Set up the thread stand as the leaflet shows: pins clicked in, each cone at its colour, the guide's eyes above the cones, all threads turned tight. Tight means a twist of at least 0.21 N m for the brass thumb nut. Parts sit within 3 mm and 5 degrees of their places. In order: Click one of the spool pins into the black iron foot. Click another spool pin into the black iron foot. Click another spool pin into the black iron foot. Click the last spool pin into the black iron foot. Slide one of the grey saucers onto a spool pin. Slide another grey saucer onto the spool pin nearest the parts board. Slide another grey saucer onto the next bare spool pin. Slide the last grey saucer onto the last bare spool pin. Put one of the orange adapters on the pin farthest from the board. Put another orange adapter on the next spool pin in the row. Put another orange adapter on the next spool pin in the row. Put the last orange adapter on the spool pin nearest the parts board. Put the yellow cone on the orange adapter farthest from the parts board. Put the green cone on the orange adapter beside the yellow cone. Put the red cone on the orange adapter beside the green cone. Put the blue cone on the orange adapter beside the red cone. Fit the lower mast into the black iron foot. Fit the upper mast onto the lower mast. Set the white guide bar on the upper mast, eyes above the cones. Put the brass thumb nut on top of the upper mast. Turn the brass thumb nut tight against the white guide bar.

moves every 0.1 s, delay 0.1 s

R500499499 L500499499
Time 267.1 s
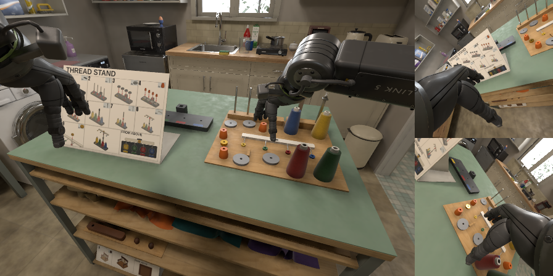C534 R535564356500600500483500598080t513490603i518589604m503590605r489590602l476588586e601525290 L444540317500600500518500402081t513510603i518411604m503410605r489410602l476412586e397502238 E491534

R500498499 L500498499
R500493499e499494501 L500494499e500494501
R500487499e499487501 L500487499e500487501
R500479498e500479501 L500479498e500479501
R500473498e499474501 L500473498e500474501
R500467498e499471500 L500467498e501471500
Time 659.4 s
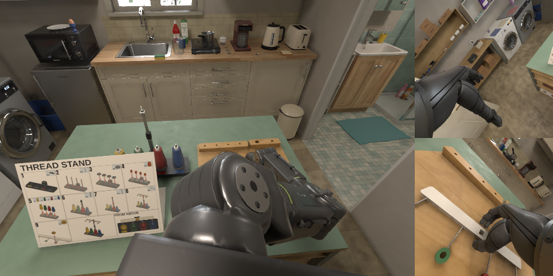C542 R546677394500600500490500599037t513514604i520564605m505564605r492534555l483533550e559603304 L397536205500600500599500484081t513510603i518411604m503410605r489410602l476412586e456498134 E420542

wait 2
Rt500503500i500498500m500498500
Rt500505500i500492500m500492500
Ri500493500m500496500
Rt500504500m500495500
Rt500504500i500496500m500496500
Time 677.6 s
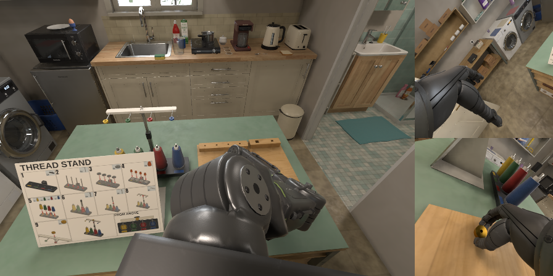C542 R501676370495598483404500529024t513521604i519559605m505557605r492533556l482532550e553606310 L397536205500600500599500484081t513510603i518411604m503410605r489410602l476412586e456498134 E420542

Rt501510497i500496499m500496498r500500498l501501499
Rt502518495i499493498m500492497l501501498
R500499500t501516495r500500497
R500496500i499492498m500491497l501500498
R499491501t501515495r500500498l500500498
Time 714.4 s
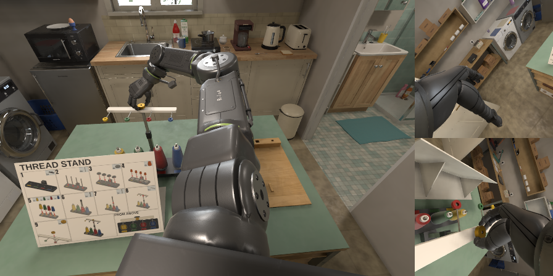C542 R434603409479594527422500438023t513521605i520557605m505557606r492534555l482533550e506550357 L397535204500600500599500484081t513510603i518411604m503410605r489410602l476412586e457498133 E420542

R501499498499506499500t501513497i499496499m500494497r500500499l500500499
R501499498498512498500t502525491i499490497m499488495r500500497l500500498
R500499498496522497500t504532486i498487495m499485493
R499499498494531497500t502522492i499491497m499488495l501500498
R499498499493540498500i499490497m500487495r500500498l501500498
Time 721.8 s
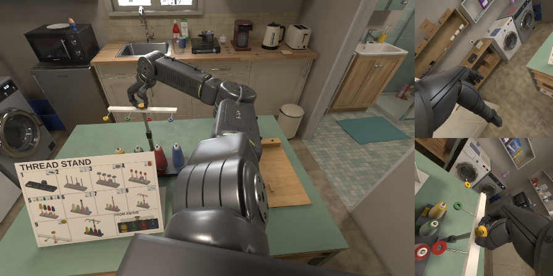C542 R434603409505599511408500539020t512523604i520555605m505556605r492535548l482535543e516567356 L397536205500600500599500484081t513510603i518411604m503410605r489410602l476412586e457498134 E420542

R502499499493549507500t502516495
R502498499494546508500t503516495
R502498498495540508500
R502498499497527506500t503518494i499493498m500491497
R501499498499514503500
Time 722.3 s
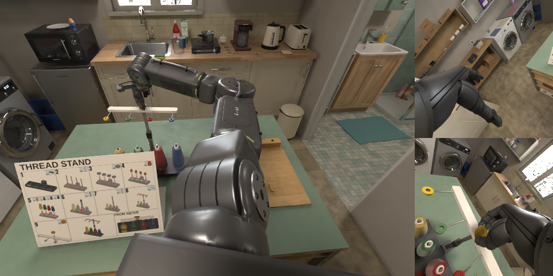C542 R435603409498600499453500588019t512523604i520555605m505556605r492536547l482535543e515564356 L397535204500600500599500484081t513510603i518411604m503410605r489410602l476412586e457498134 E420542

Ri498492498
hold
hold
hold
Rt501509498i500496499m500495499
Rt500501500i501500500m500499500
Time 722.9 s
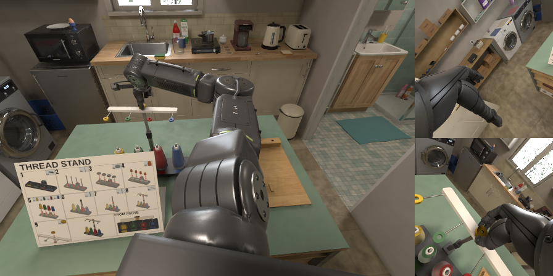C542 R434603409496600499464500593020t512523604i520555605m505556605r492536547l482535543e514563356 L397535204500600500599500484081t513510603i518411604m503410605r489410602l476412586e457498134 E420542

Rt500499500i500501500m500501500
R501499499500498500500t500499500i499502500m500502500
R501499499501491498500t500499500i499502500m500502500
R501499499502481496500t500498500i500503500m500503500
R501499498503469494500t500494500i500506500m500505500r500500501l500500502
R500499498505459493500t500495500i500505500m500504500r500499505l500499503e504503499
R500498498507454493500m500502500l500498505
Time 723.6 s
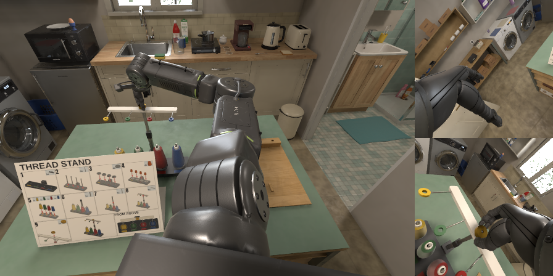C542 R434603409500600500448500585028t512519605i520559605m505561605r492536547l482535543e515564356 L397535205500600500599500484081t513510603i518411604m503410605r489410602l476412586e457498134 E420542

R500498498508452494500r500499502
R501498497509452495500t501500500r500500502l500500503
R501498497509453496500l500500501
R502499497509454498500l501500501
R502499498510454499500r500500502l501500501
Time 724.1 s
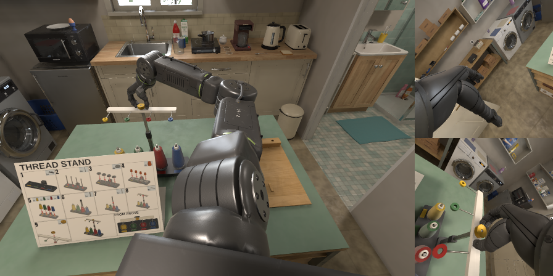C542 R434603409505599513406500533034t513516605i520563606m505563605r492534553l482533548e516566356 L397535204500600500599500484081t513510603i518411604m503410605r489410602l476412586e457498134 E420542

R502499498510454500500
R502499498510455501500l500500501
R503499497509458502500r500500501e487478505
R503499497507461503500r500499501
R504498498506467503500
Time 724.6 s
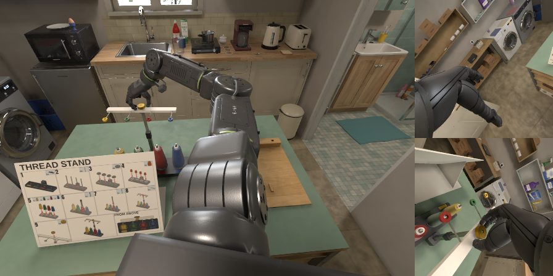C542 R434603409492596526405500468034t513516605i520563606m505563605r492534555l482533550e513562357 L397535204500600500599500484081t513510603i518411604m503410605r489410602l476412586e457498133 E420542

R504497500505474503500
R503497499503484503500
R501498498
hold
hold
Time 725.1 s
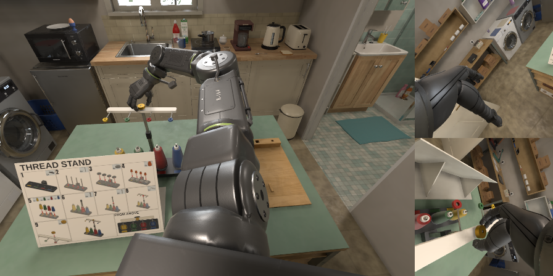C542 R434603409479594526422500437034t513516605i520563606m505563605r492533555l482533550e506550357 L397536204500600500599500484081t513510603i518411604m503410605r489410602l476412586e457498134 E420542

hold
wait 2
Rt500505500i500495500m500495500
hold
Rt500505500i500494500m500495500
R501499498501501500500t500505500i500495500m500495500
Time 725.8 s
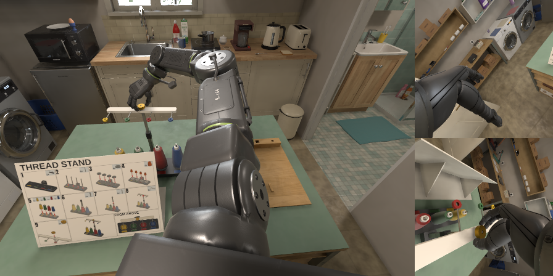C542 R434603409478594526422500437027t513519605i520559606m505559605r492533555l482533550e506549357 L397536204500600500599500484081t513510603i518411604m503410605r489410602l476412586e457498133 E420542

Rt500506498i500496499m500497499
R502499498500502500500t502519494i499491497m499492497r500500498l500500498
R502499498499505499500t503529488i498487495m499488494
R502498498498510499500i498486495r500500497l501500498
R500498497497517498500t503528489i498485495m500488495l501500498
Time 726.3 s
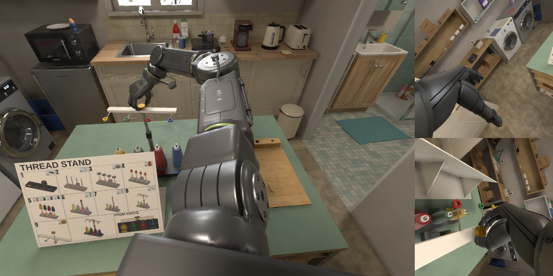C542 R434603409479594527421500439019t513524604i520556605m505556605r492533554l482533548e507550357 L397536204500600500599500484081t513510603i518411604m503410605r489410602l476412586e457498133 E420542

R499498497496524498500t504528488i498484495m500487495r500500498
R499498498494533498500t504527489i498485495m500488495r500500498l500500498
R500498500493540498500t504526489r500500498l500500498
R500497500492544498500t504524491i498487496m500490496r500500498
R500497500491545499500t504521492i499488496m500491496r500500498l500500498
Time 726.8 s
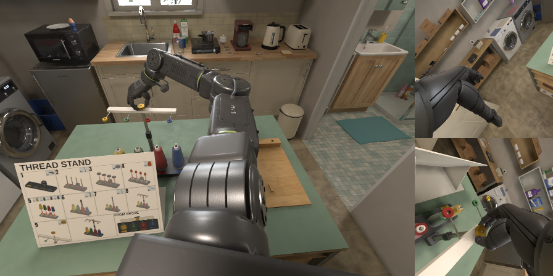C542 R434603409493597525404500472019t512524604i520556605m505555604r492533551l482533546e513564356 L397536204500600500599500484081t513510603i518411604m503410605r489410602l476412586e456498133 E420542

R500498500491546501500t503520493i499489497m500492497l500501498
R501498500491547503500t503519494r499501498
R501498499491547504500t503518494i498490497m499493498
R501498499491547505500t503517494l500501499
R501498499492548506500t503516495m500494498r500501499
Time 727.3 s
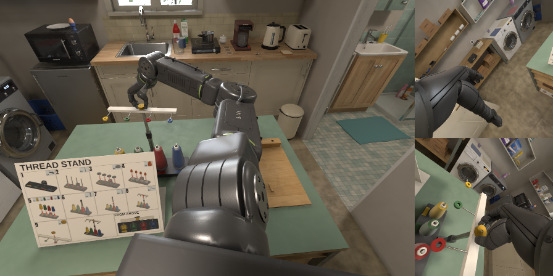C542 R434603409505599512407500538019t513524604i520556605m505556604r492534548l482534543e516567355 L397536204500600500599500484081t513510603i518411604m503410605r489410602l476412586e457498133 E420542

R502498500493549507500t503518494m500493498
R502498499494550509500t503520493i498488496m500492497r500501500
R502498499495551510500t503521492i498487496m500491497r500501500e494484503
R503498498496552511500
R503498497498552511500r500501499
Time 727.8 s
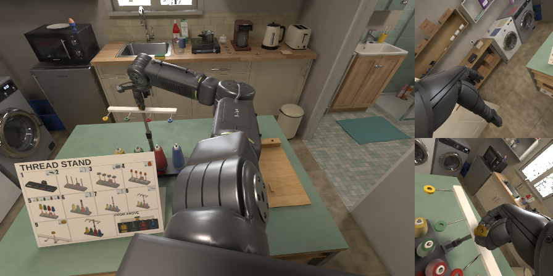C542 R435603409498600499455500589019t513524604i520556605m505555604r492535547l482535543e515565356 L397536204500600500599500484081t513510603i518411604m503410605r489410602l476412586e457498133 E420542

R502498497499548511500t503521492
R502498497500542509500
R502498498501528506500
R502498498501515503500
hold
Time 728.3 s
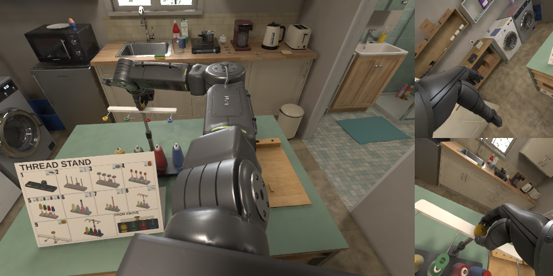C542 R435603409484599503518500598019t513524604i520556605m505555604r492536547l482535542e509554357 L397536204500600500599500484081t513510603i518411604m503410605r489410602l476412586e457498134 E420542

Rt502520493m500493498
hold
hold
Rt501510497i499494498m500496499
Rt501500500i500500501m500499500
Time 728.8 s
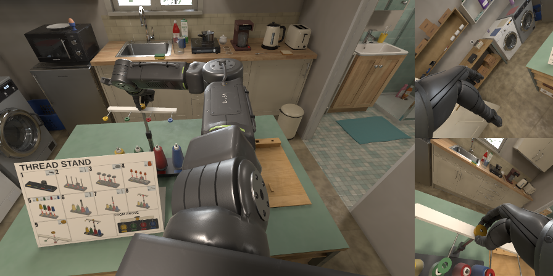C542 R435603409484599504523500597019t513524604i520556605m505555604r492536547l482535542e508553357 L397535204500600500599500484081t513510603i518411604m503410605r489410602l476412586e457498133 E420542

Rt500499500i500501500m500501500
R501498499500498500500t500499500i500502500m500502500
R501499499499490498500t500499500i500502500m500502500
R501499499499481496500t500498500i500503500m500503500
R501499500499468493500t500495500i500504500m500505500r500499503l500499503
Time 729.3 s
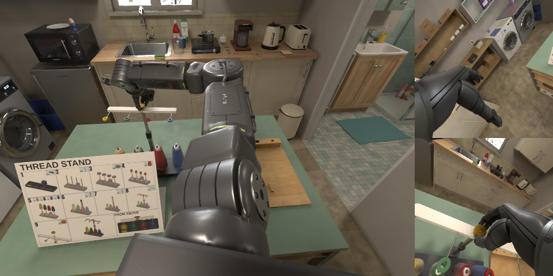C542 R434603409484599503520500598023t513522604i520559606m505557604r492536547l482535542e509554357 L397536204500600500599500484081t513510603i518411604m503410605r489410602l476412586e457498134 E420542

R500499500500458492500t500495500
R500499500502451491500r500498506l500498505
R500499499504449490500m500501501r500499503l500499503e513517496
R500499498506449490500
R500498498507449491500r500500502l501500501
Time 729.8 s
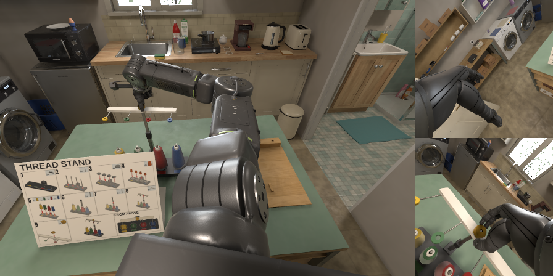C542 R434603409496600498462500593033t512517604i520563606m505562605r492534552l482533547e514564356 L397535204500600500599500484081t513510603i518411604m503410605r489410602l476412586e457498134 E420542

R500498498507450493500r500499502l501500501
R501498498508450494500r500500502l500500501
R501499498509451495500r500500502l500500501
R501499497510452496500l500500502
R502499497510453498500
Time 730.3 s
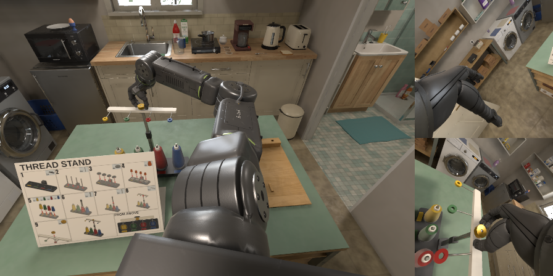C542 R434603409505599510410500543033t512516604i520563606m505562605r492534554l482533549e516566356 L397536204500600500599500484081t513510603i518411604m503410605r489410602l476412586e457498134 E420542

R502498497510453499500
R502499497510453501500
R502499497510454501500
R502499498509459503500e487476505
R503499498507464503500
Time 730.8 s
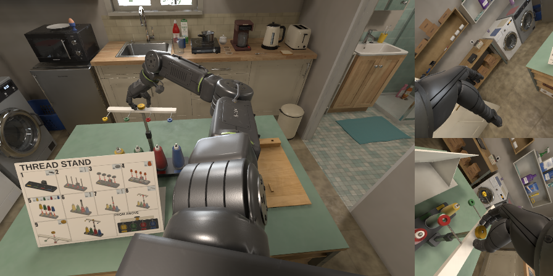C542 R434603409494597524403500476033t512516604i520563606m505562605r492534555l482533550e513565356 L397536204500600500599500484081t513510603i518411604m503410605r489410602l476412586e457498134 E420542

R504498499506471503500
R504497500505477503500
R503497499503486502500
hold
hold
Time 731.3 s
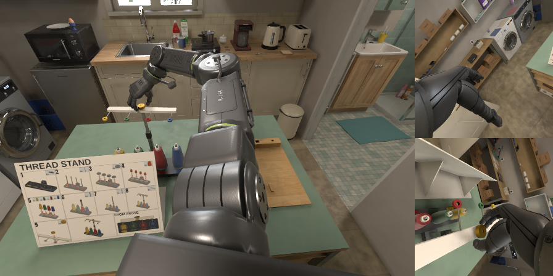C542 R434603409480594527421500439033t512516604i520563606m505562605r492534555l482533550e507550357 L397535204500600500599500484081t513510603i518411604m503410605r489410602l476412586e457498134 E420542

hold
hold
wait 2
Rt500504501i500493500m500495500
hold
Rt500505500i500493500m500494500
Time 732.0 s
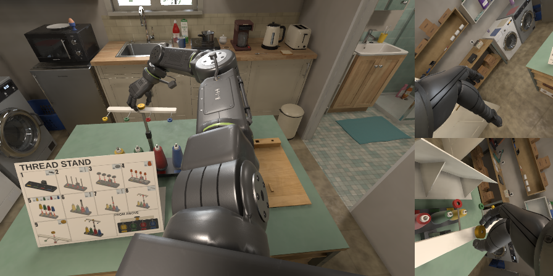C542 R434603409479594527422500438032t513517604i520562606m505561605r492534555l482533550e506549357 L397535204500600500599500484081t513510603i518411604m503410605r489410602l476412586e457498133 E420542

Rt500506500m500495500
Rt501511497i499494498m500495498l500500499
R502499498500501500500t502522493i498488496m499491496r500500498l500500498
R502499498499505500500t503528489i498485495m499488494l501500498
R502499498498510499500t503524491i498486496m499489496r500500497l501500498
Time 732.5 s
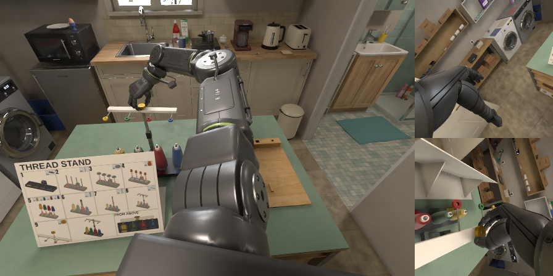C542 R434603409479594527422500438020t513522604i520556605m505555605r492534555l482533549e506549357 L397535204500600500599500484081t513510603i518411604m503410605r489410602l476412586e457498133 E420542

R501498497497516498500l501500498e516539498
R499498497496522498500t503521493m500490497r500500498e514548497
R499498499495532497500t503518494i498488496m501492497r500500498l500500498
R499498500493542497500t502515495i499490497m501494497r500500498
R500498500491549498500t502512497i499492498m500495498r500500498l500500498
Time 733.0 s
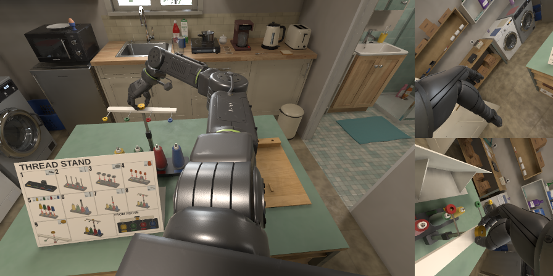C542 R434603409488596526409500459019t512523604i520555606m505555605r492533551l483533546e511562357 L397535204500600500599500484081t513510603i518411604m503410605r489410602l476412586e457498134 E420542

R500498500490552500500t502510497i499493498m500497499r500500498
R500498500490553502500r500501498l500501498
R501498500490554504500t503511497
R501498500490552505500t503514497i498492498m500495499
R501498500492547506500t504516496i498490497m500494498r499501499l500501499
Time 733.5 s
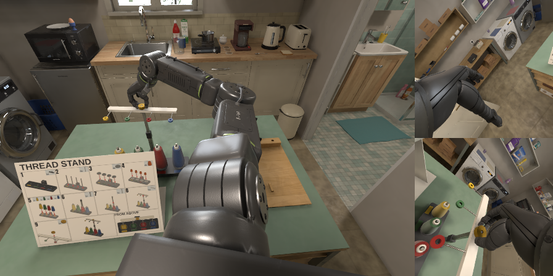C542 R434603409505599513405500531020t511522604i520555606m505555605r492534549l482534544e516568355 L397535204500600500599500484081t513510603i518411604m503410605r489410602l476412586e457498134 E420542

R501498499495532504500t503517495
Rt503516496
R501498499499506501500t503515496r500501499
Rt503514496i499490497m499495498
Rt503513496i499491497r500501499
